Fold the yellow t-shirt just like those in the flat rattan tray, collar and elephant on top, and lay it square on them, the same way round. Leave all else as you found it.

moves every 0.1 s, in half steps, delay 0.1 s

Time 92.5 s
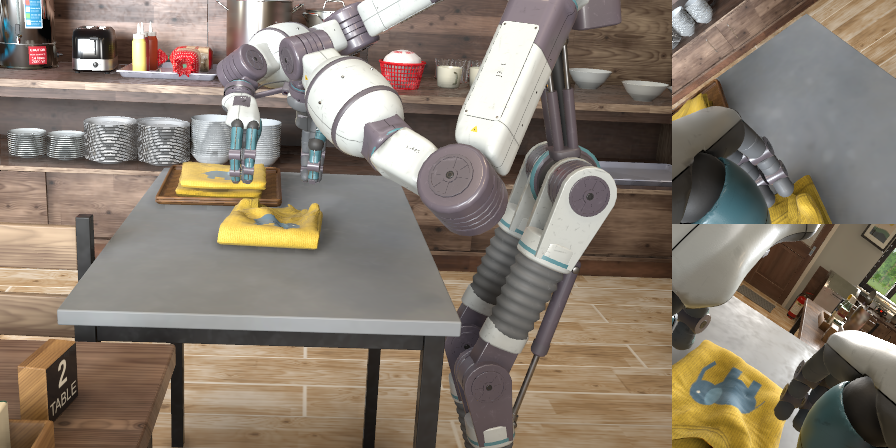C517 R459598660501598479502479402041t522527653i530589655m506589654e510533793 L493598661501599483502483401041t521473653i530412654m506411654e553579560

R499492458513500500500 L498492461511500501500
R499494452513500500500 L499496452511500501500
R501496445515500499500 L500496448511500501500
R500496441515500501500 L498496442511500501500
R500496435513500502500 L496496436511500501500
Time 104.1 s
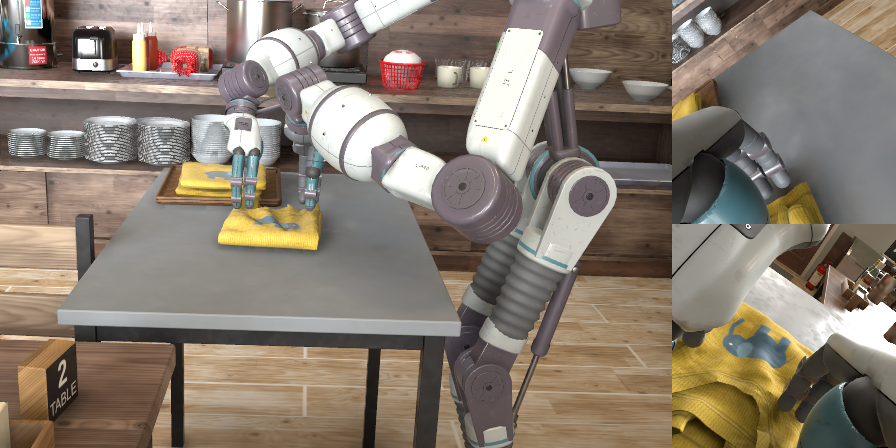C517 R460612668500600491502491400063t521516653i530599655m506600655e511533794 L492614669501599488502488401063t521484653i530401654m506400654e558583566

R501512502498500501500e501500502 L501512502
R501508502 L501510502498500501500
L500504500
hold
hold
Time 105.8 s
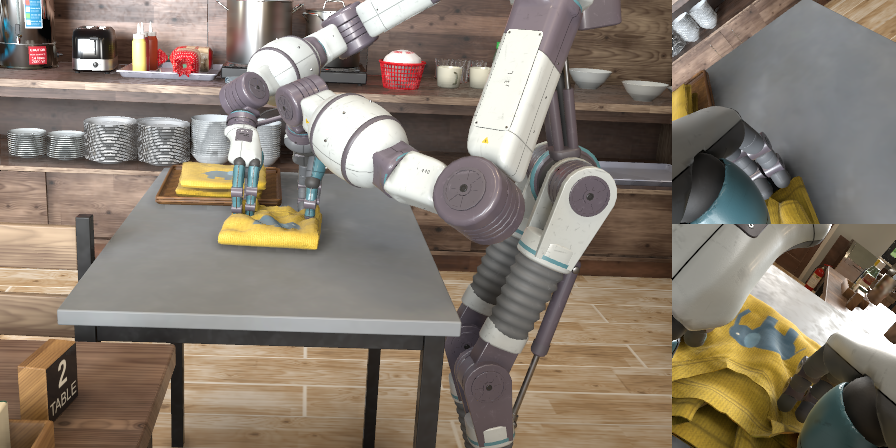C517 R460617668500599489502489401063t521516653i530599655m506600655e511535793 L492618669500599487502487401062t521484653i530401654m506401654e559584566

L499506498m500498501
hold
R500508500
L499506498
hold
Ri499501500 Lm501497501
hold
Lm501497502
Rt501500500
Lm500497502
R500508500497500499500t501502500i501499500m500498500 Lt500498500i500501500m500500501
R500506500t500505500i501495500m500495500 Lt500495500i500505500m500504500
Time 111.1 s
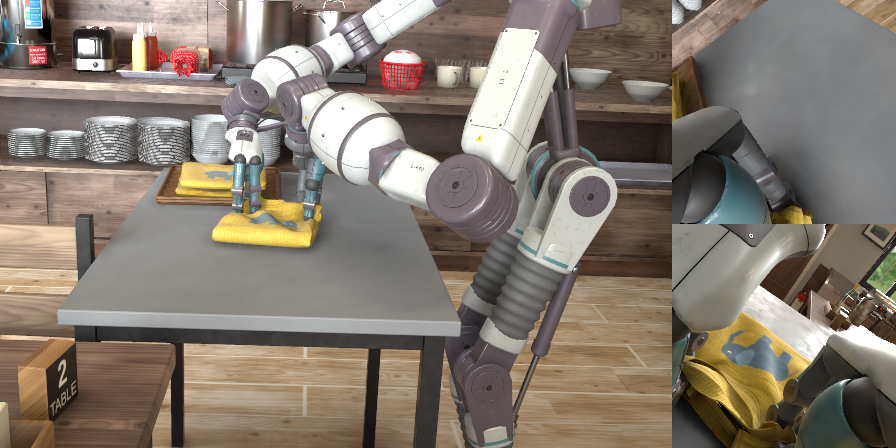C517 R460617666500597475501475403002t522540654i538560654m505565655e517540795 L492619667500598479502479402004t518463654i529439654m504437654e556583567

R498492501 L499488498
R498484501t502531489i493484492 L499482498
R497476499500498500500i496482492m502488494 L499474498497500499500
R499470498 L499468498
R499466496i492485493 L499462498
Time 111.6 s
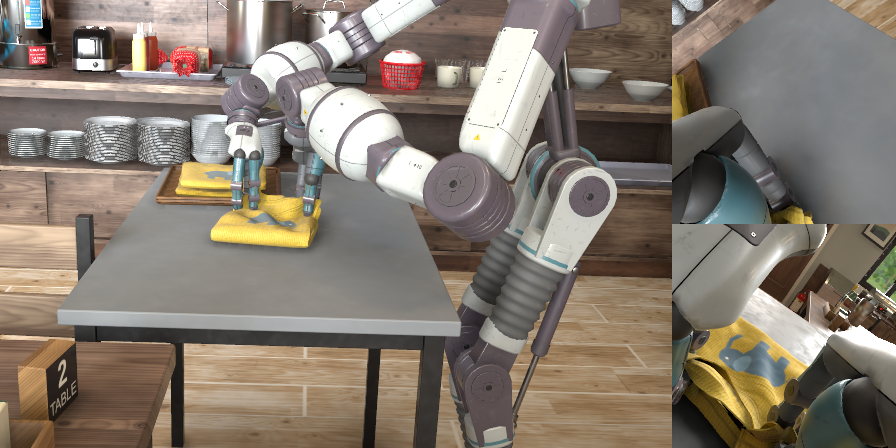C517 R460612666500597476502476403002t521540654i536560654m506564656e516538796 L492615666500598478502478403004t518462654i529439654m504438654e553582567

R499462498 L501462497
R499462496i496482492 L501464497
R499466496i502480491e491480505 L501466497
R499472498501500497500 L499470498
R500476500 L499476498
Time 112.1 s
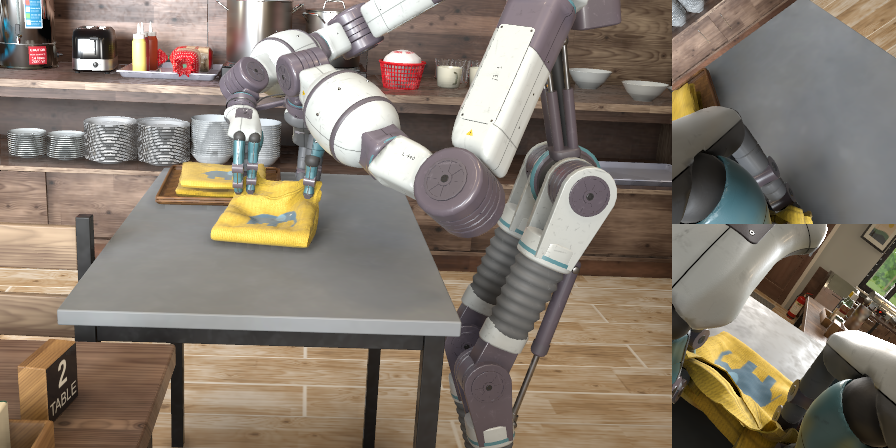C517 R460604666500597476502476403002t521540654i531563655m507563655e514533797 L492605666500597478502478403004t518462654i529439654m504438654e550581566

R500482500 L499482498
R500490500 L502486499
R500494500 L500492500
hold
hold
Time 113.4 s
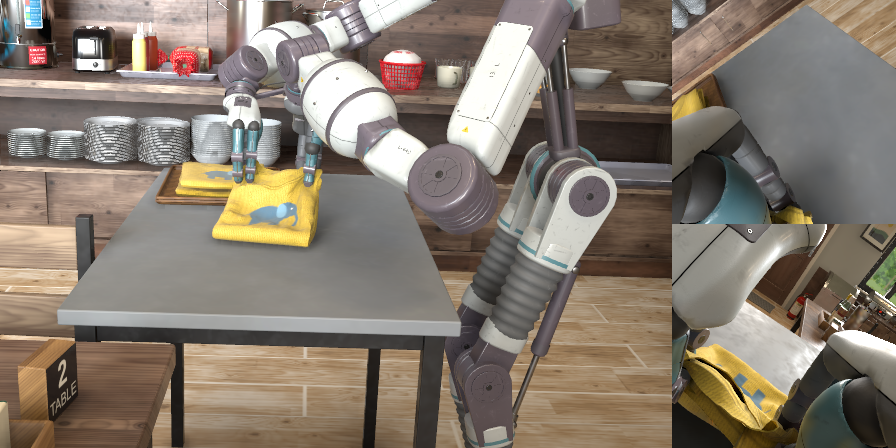C517 R459598664501597476502476403002t520540654i529563655m507563655e513531797 L491599665501598478502478403004t518462654i529439654m504438654e548579566

R498472488 L501472489502500499500
R498468486503498501500 L499468490503498501500
R498466486 L497464490503498501500e496498499
R496460487503498501500 L498462492502498499500
R496456489504498501500e479472494 L496456495504498499500
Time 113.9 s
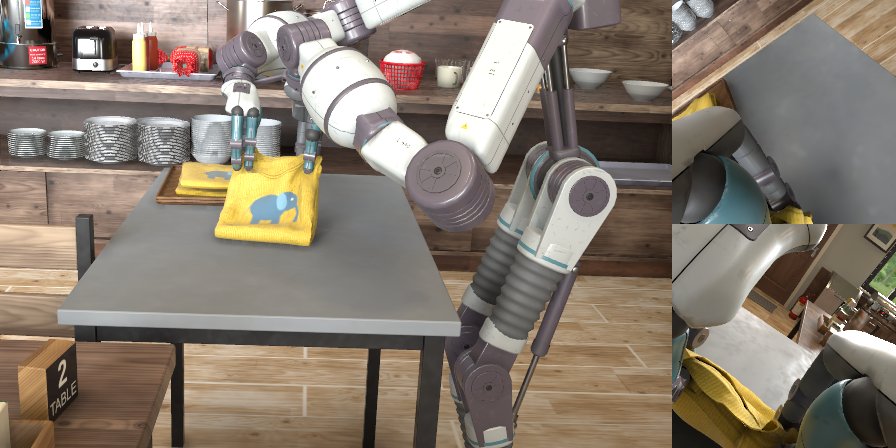C517 R459590661501598478503478403002t520540654i529563655m507563655e509528796 L491591662500598480503480402004t518462654i529439654m504438654e546578565

R494452489e477470493 L494450496t506468489
R492446490504498501500 L495448497504498501500
R494446494504498499500 L495446497504498501500
R491438497506498500500 L492440501506496500500e468480498
R486434502506498500500 L485434507e449462485
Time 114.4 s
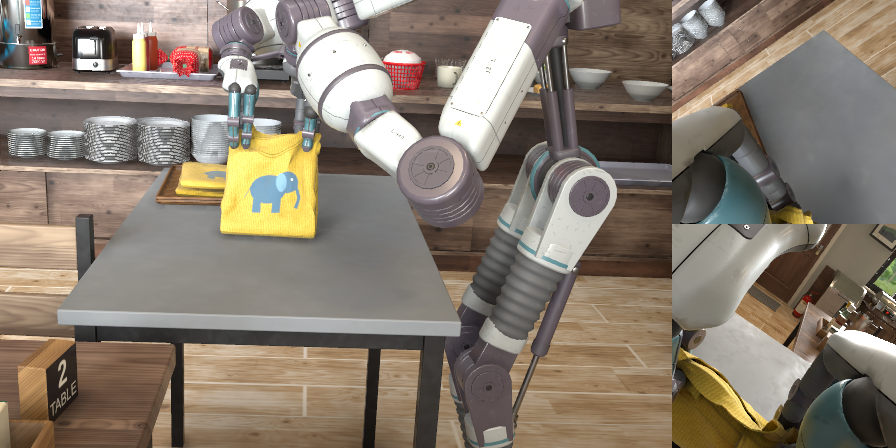C517 R458577659501598482505482402002t520540654i529563655m507563655e504521794 L489578662500599483505483402004t518462654i529439654m504438654e540575565

R477432512506496500500 L476432516506496498500e440460496
R468430523506496500500 L467430528508496499500
R460438532508496499500 L461440542508496499500
R456448540508496499500 L455448550506496500500
R453462549504496501500 L453462557504496501500
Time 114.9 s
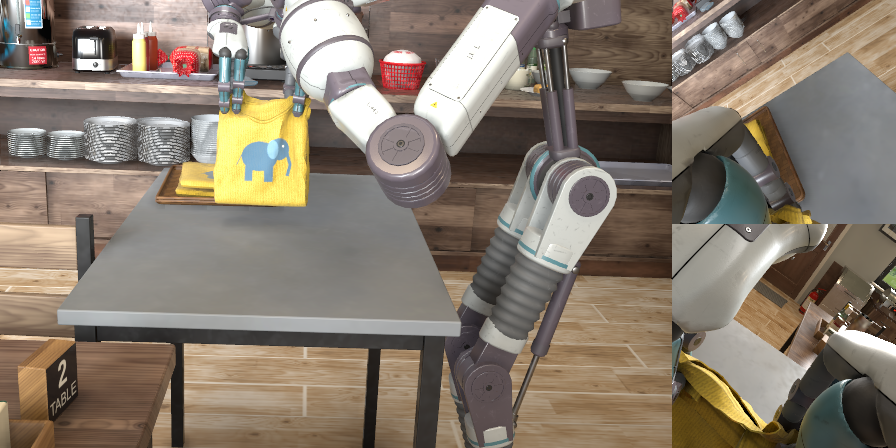C517 R451561664501599488508488401002t520540654i529563655m507563655e500512794 L482562668501599489508489401003t518462654i529439654m504438654e526568570

R455474557502496499500e504480513 L453474564504496501500
R455482567500496500500e511482520 L456482571503496501500
R456484571 L456486579503496501500
R459490574500496500500 L458490579
R464496571 L463494575503498501500e457478550
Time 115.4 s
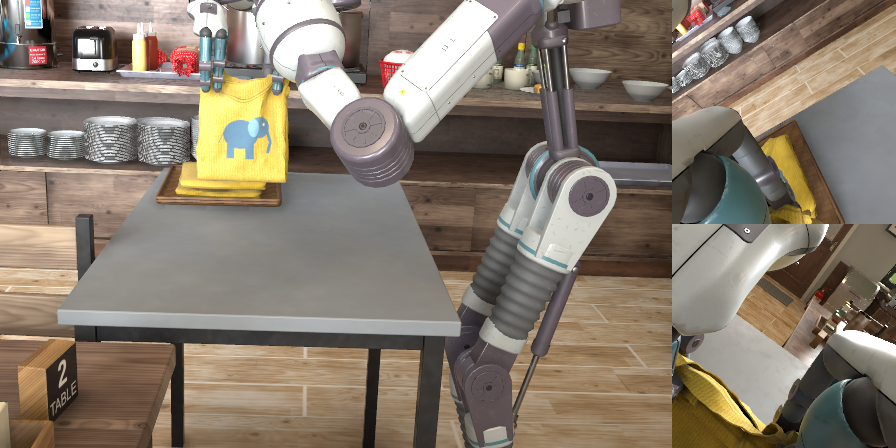C517 R440555680501599489511489401002t520540654i529563655m507563655e503508799 L471556685502600492512491401003t518462654i529439654m504438654e514564587

R469498565 L467498567e456466527
R472500557500498500500 L471502560501498502500e456456512
R476500550 L475502552501498502500e458456507
R479504547 L480504549501498502500e469466514
R483508544500500500500 L483506544500498500500e472472511
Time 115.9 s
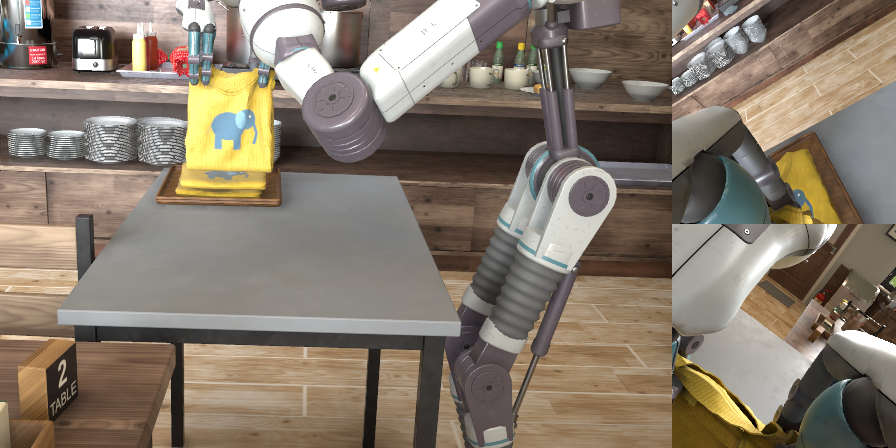C517 R432555695501599488513488402002t520540654i529563655m507563655e506508802 L463556701501600491513491401003t518462654i529439654m504438654e503555592

R483504539498500501500 L486506540e473468507
R488504533 L485506532e477474507
R488504529500498500500 L488508529e488488514
R491504524500498500500 L491506524
R492506521 L493504523501498502500
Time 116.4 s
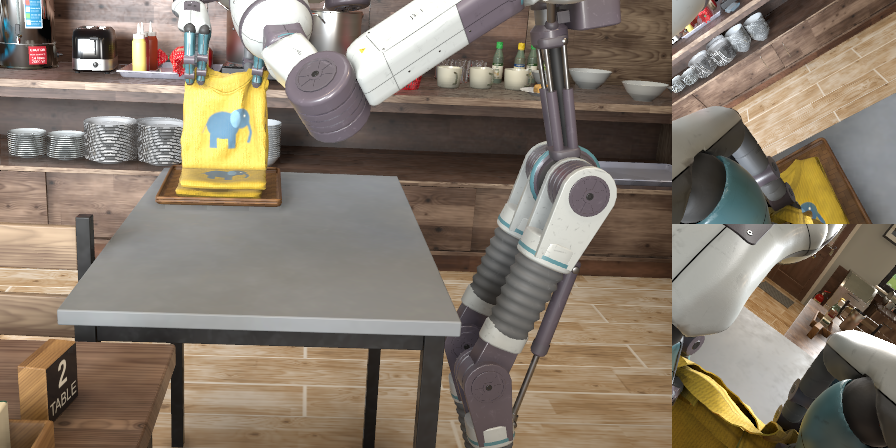C517 R429556704501599487514487402002t520540654i529563655m507563655e508508804 L460558710502600491514491401003t518462654i529439654m504438654e498550596

R494506521 L494504521
R495504518498500501500 L495504518
R495502512 L497504511
L499500504500500500500
R500500500
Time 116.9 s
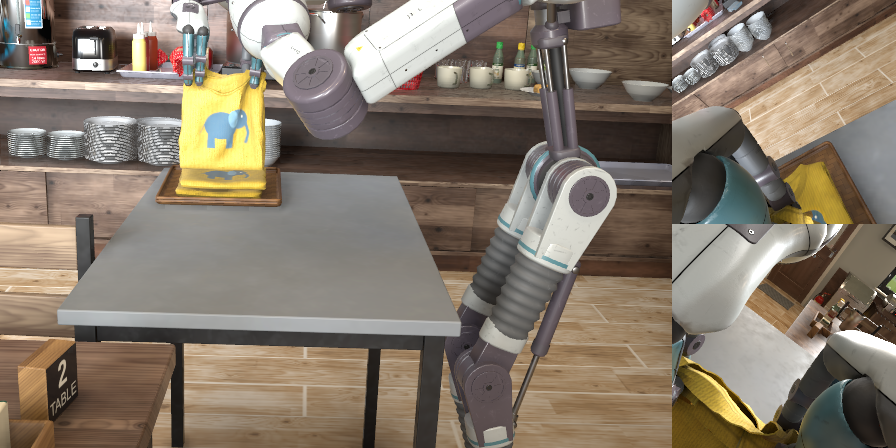C517 R427557708501599486514486402002t520540654i529563655m507563655e509509805 L459559714501600491514491401003t518462654i529439654m504438654e497549599

hold
hold
hold
hold
hold
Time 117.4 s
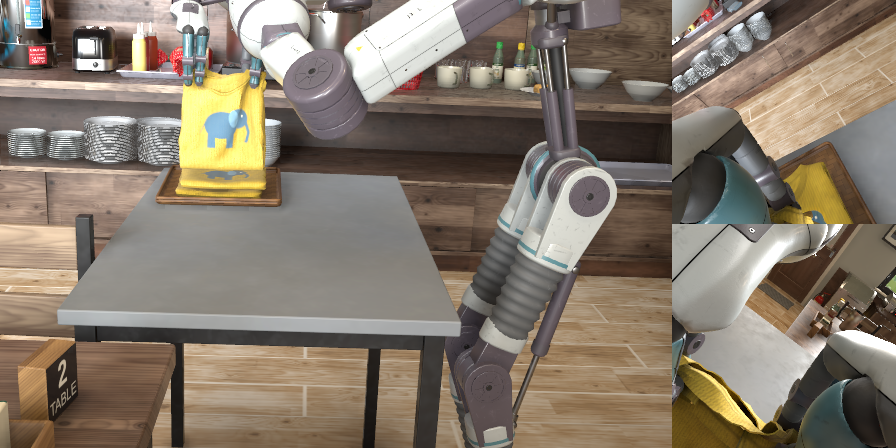C517 R428557708501599486514486402002t520540654i529563655m507563655e510509805 L459558714501600491514491401003t518462654i529439654m504438654e497549599

hold
L500500500
hold
hold
hold
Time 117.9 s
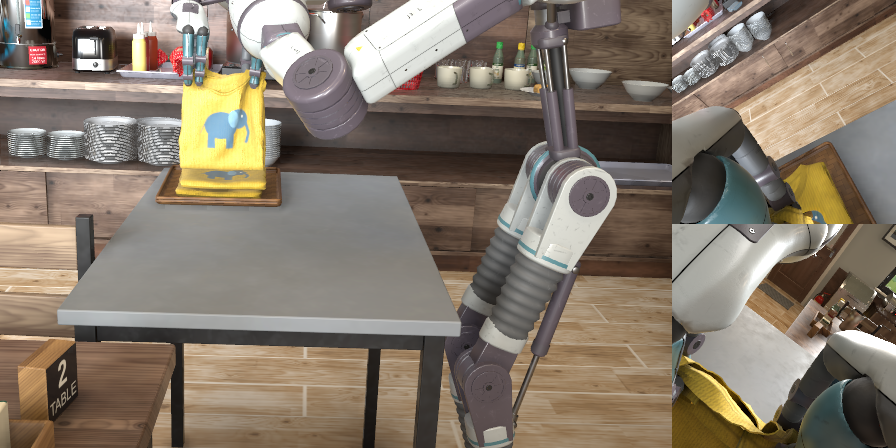C517 R428557708501599486514486402002t520540654i529563655m507563655e510509805 L459558714501600491514491401003t518462654i529439654m504438654e497549599

hold
hold
hold
hold
hold
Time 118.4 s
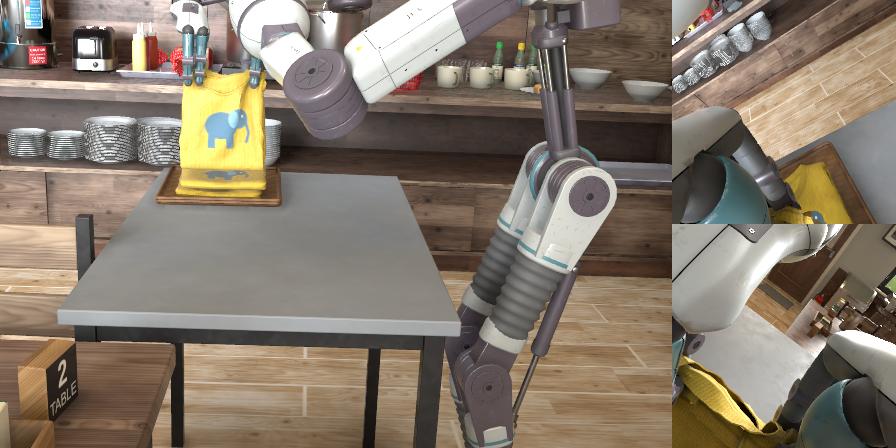C517 R428557708501599486514486402002t520540654i529563655m507563655e510509805 L459558714501600491514491401003t518462654i529439654m504438654e497549599

hold
hold
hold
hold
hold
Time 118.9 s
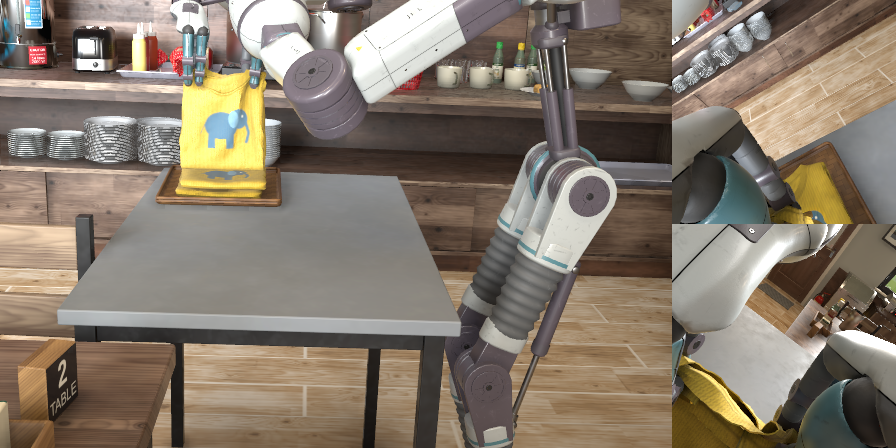C517 R428557708501599486514486402002t520540654i529563655m507563655e510509805 L459558714501600491514491401003t518462654i529439654m504438654e497549599

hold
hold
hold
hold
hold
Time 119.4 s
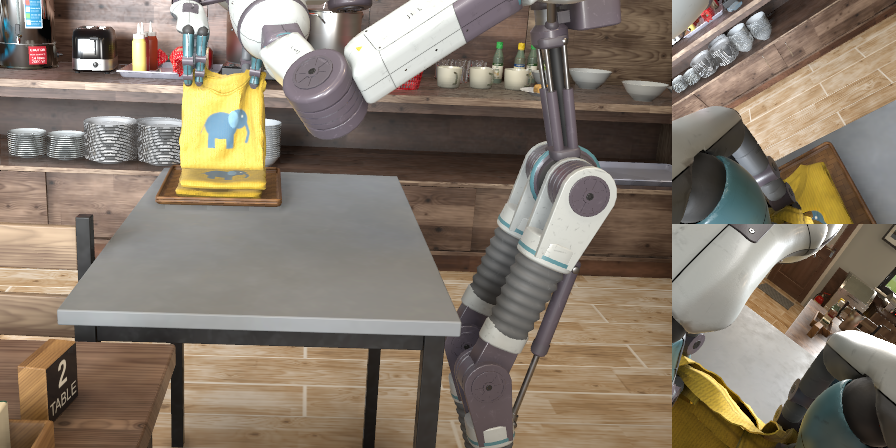C517 R428557708501599486514486402002t520540654i529563655m507563655e510509805 L459558714501600491514491401003t518462654i529439654m504438654e497549599

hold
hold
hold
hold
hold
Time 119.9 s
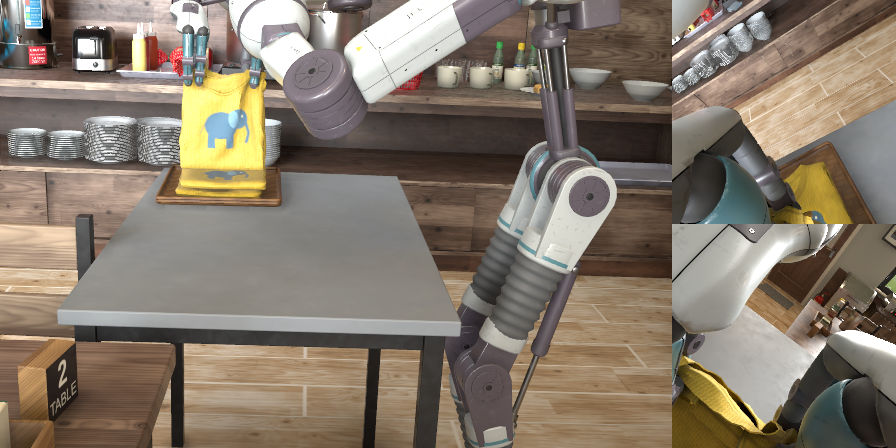C517 R428557708501599486514486402002t520540654i529563655m507563655e510509805 L459558714501600491514491401003t518462654i529439654m504438654e497549599

R500504500 L500504500
R499508503 L500508500
R499510503 L501512502
R499510503 L499510503
R501512504499500498500 L499512504
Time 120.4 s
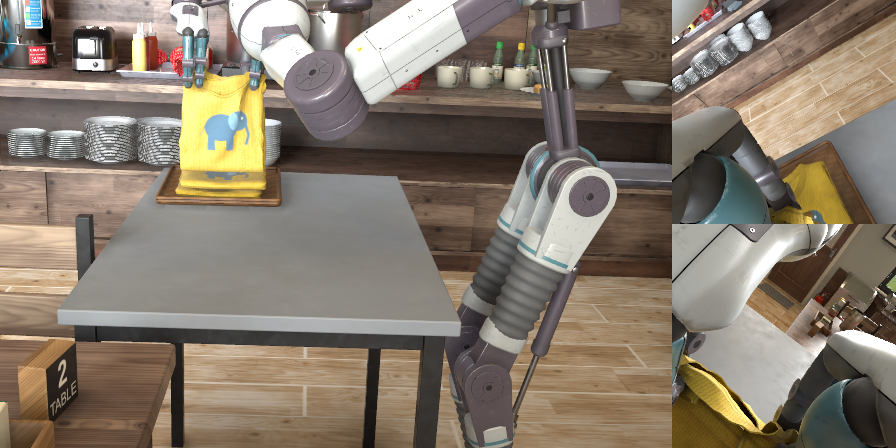C517 R427558708501599486514486402002t520540654i529563655m507563655e510509805 L459560715501600491514491401003t518462654i529439654m504438654e498550599

R502514506 L499514504
R500516506 L500516506497500499500
R498516507e503500501 L501516508
R499520511498498501500e503502503 L499520511
R501522515 L500524513
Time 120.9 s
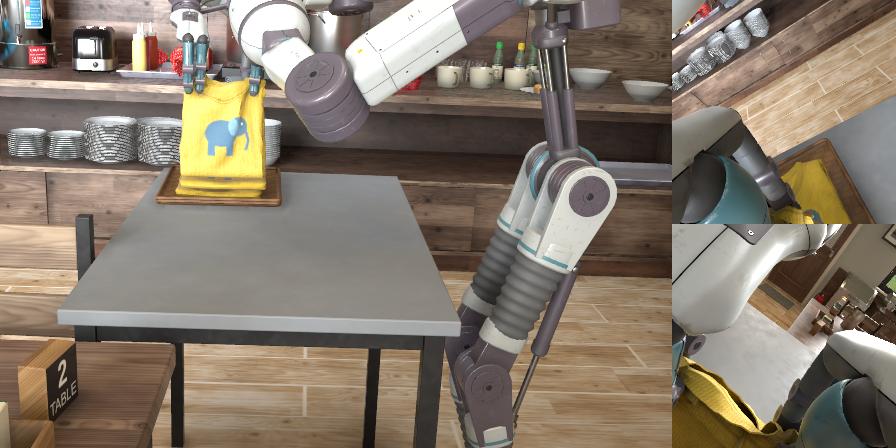C517 R427562709502599486514485402002t520540654i529563655m507563655e510510805 L458564716502599490514490402003t518462654i529439654m504438654e498551600

R501526516 L499526515
R500524519499500498500 L498524520498500501500
R499526528497500499500 L496526527
R498530534 L497528537498500501500
R495530544498500501500 L496528546498500501500
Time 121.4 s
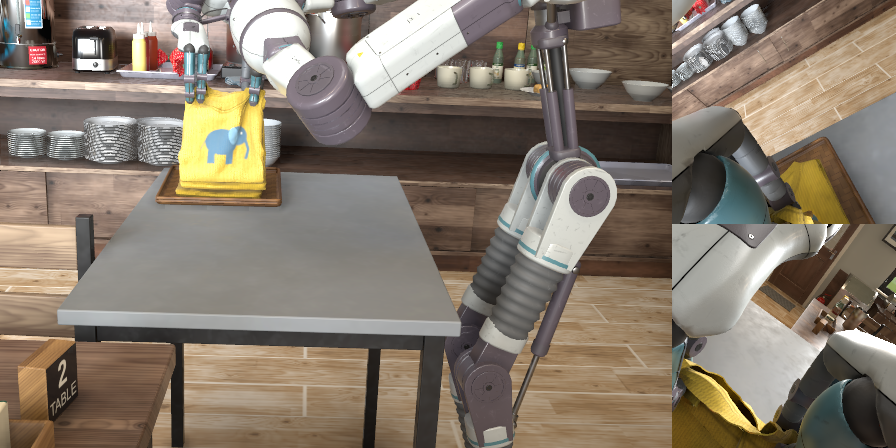C517 R427569715503599484514483402002t520540654i529563655m507563655e513513807 L458570721502599489514489402003t518462654i529439654m504438654e499553605

R495530548498500501500 L495528550496500501500
R496534552497500499500e516506510 L495532550
R497536549497500499500e513506508 L495534550498500501500
R496540546497500499500e513508506 L496540546498500501500
R497544541 L497544543
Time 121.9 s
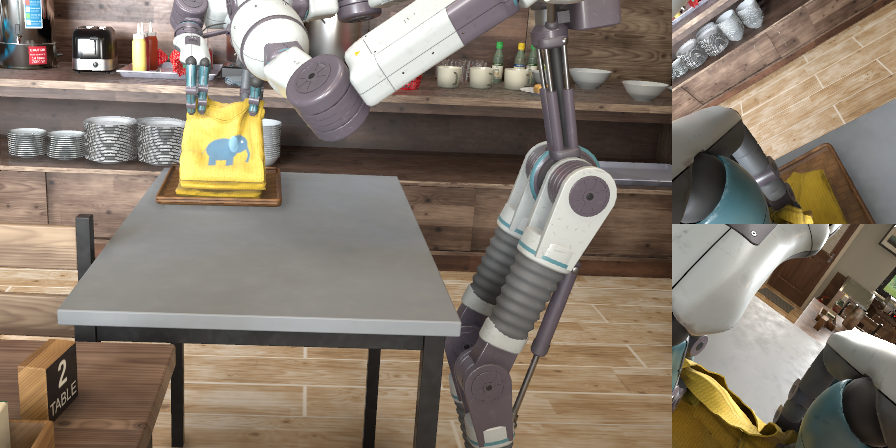C517 R426577726503598481514481403002t520540654i529563655m507563655e516516808 L457578733502599486514486402003t518462654i529439654m504438654e499553616

R495546537 L496546539498500501500
R497546535500500500500 L495546537
R497546530 L496546533e498494520
R497544528498500501500 L499546528e488482508
R497542524 L497540522500500500500e479472500
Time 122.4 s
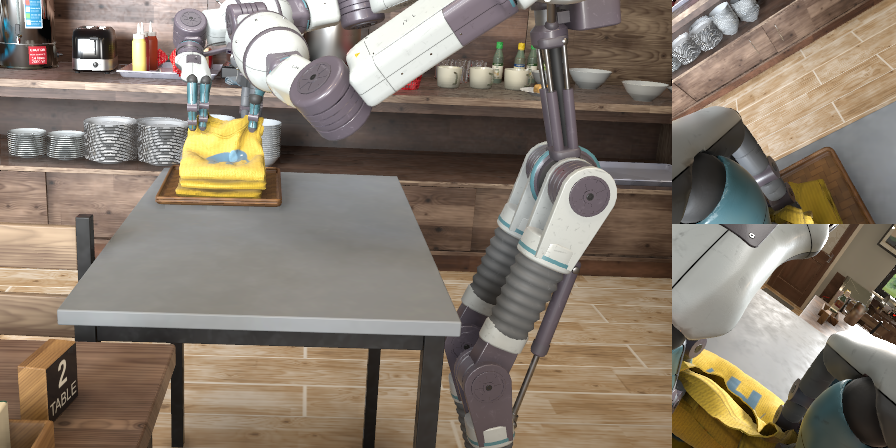C517 R425588735503598480514480403002t520540654i529563655m507563655e517520808 L456590742502599485514484402003t518462654i529439654m504438654e499552623

R498542520 L497538518e481472500
R499536515 L499536515e480472498
R500532513 L498532513e482472497
R499530511 L499530511e485480499
R501526508 L499526509e490486501
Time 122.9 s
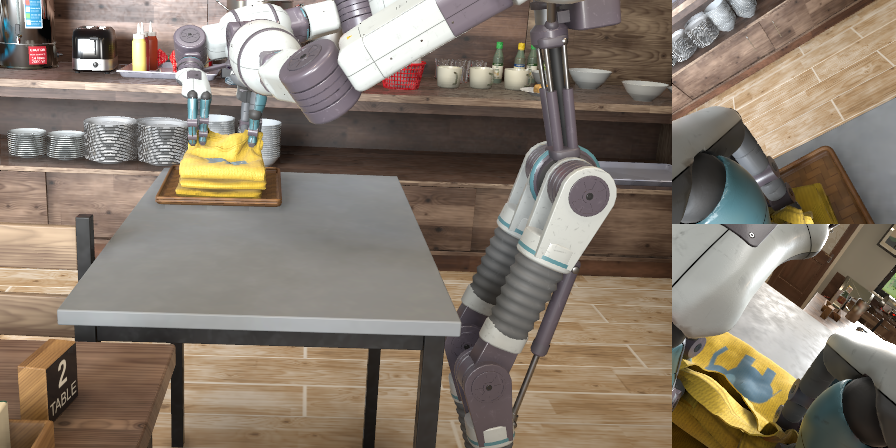C517 R425598740503598479514479403002t520540654i529563655m507563655e517523806 L455599746502599484514484402003t518462654i529439654m504438654e494546623

R498520507 L500522506e492488502
R498518507 L499518504e492486501
R499520504 L501518504e492488501
R501520504 L499518504e492488501
R499514504 L497514503e492486501
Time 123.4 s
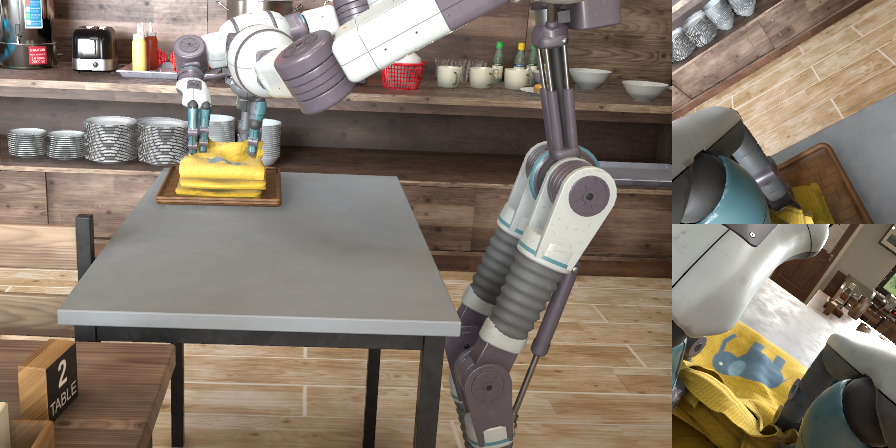C517 R425603741503598479514479403002t520540654i529563655m507563655e517525805 L455605748502599484514484402003t518462654i529439654m504438654e492543624

R499512503 L499510503e492486501
L501510502e496492499
hold
hold
hold
